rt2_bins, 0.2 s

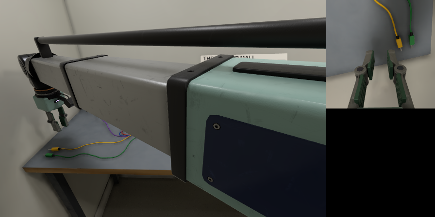R 758 -509 92, 7 -3 -100, 26 97 -1, 22. Base. Camera 333 -55 421, 6 -87 -49, -100 -5 -3

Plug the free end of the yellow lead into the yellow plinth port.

0 137 142 118 129 128 152 197 128 128 128
